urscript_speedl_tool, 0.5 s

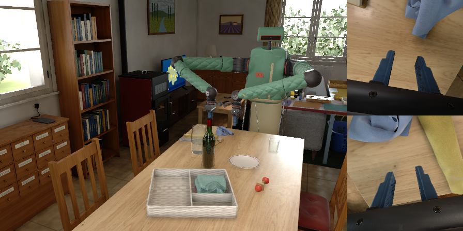R 284 694 2138, 0 100 -1, -45 -1 -89, 35. L 460 699 2048, 0 100 0, 44 0 90, 35. Base. Camera 811, 0 30 95, 100 0 0

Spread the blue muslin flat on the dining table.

speedl(in_tool([0.062, -0.133, 0.035, -0.02, -0.01, 0.24]), a=5) # right
rq_move(168) # right
speedl(in_tool([-0.002, 0.041, 0.057, 0.03, 0.00, 0.18]), a=5) # left
rq_move(173) # left
set_base([0.000, 0.000, 0.000])
